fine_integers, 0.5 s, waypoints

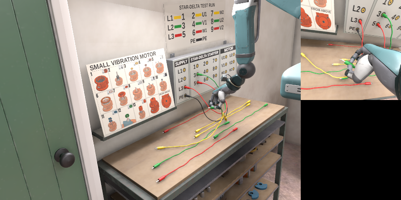R 453 107 1017, 6 45 -89, 89 -43 -15, 0, tips 18 35 106, 20 55 108, 6 45 62. Camera -183 1025 1472, 72 -61 -33, -66 -74 -9
45309,10658,101676,-23446,-14214,-4201,19,1787,3500,10589,1959,5515,10801,635,4523,6241

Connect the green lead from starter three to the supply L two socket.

50103,8351,107137,-24424,-7509,-3973,0,1965,4139,10293,1973,4969,10506,637,4449,6305
